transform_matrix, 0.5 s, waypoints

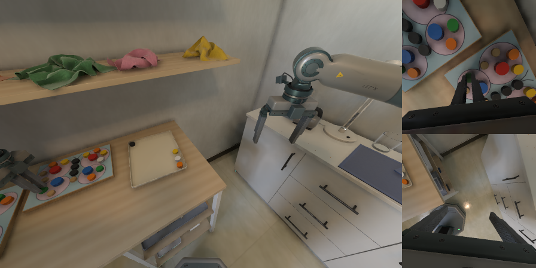R 515 -270 240, 0 0 -100, 0 -100 0, 128. L 413 689 45, 0 0 -100, 99 10 0, 14. Base. Camera 139 2 585, 76 1 -65, 1 -100 0
right matrix: 1.000 0.000 -0.002 0.515 0.000 -1.000 -0.001 -0.270 -0.002 0.001 -1.000 0.240; gripper: 0.128
left matrix: -0.104 0.995 -0.002 0.413 0.995 0.104 0.000 0.689 0.000 -0.002 -1.000 0.045; gripper: 0.014
base: 0.000 0.000 0.000

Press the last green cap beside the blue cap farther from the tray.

right matrix: 1.000 0.000 -0.003 0.515 0.000 -1.000 -0.001 -0.272 -0.003 0.001 -1.000 0.240
left matrix: -0.103 0.995 -0.002 0.413 0.995 0.103 0.001 0.688 0.001 -0.002 -1.000 0.029
